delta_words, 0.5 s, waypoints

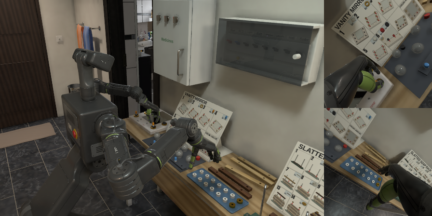R 165 624 923, -1 100 0, 84 1 55, 96, tips 15 -12 123, 21 106 124, 4 106 125, -13 107 122, -28 104 102. L -55 733 1548, 0 100 0, -98 0 -22, 10, tips 15 -29 124, 15 -64 126, 6 -45 72, -10 -41 65, -22 -39 59. Base. Camera 831, 0 38 92, 100 0 0

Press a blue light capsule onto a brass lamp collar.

R right 0 tipaway 0t500500500 L right 8 down 11 near 131 ccw 9 close 1t500500500i500500500m500501501r500501501l501500499 B500500500
